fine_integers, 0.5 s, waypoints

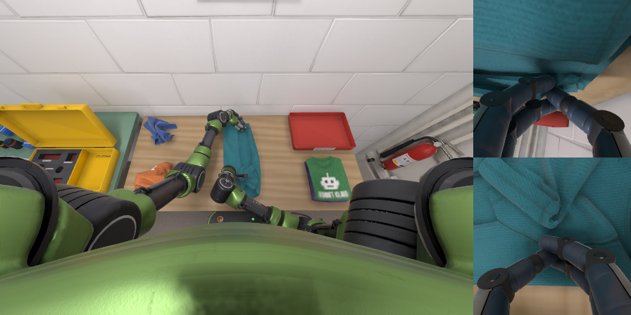R 324 10 48, 16 -20 -97, -99 -2 -16, 0, tips 0 -1 141, 12 -4 143, -12 3 146. L 659 -51 30, 0 -69 -72, 100 7 -7, 0, tips 0 3 144, 12 -6 147, -12 1 144. Base. Head 0 66. Camera 93 0 839, 40 0 -91, 0 -100 0
32365,1042,4822,21879,-21728,4003,0,0,-127,14126,1152,-418,14330,-1151,285,14595,65932,-5123,3004,16971,18683,-7512,0,0,268,14414,1151,-620,14681,-1151,106,14377,0,0,0,14,11533

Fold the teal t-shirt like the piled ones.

32365,1022,4814,21876,-21723,4009,0,0,-972,14278,1152,478,14728,-1151,486,14631,65932,-5129,2997,16966,18686,-7516,2756,0,2337,14524,1151,-2204,14654,-1151,-1994,14600,-12,0,1,18,11531
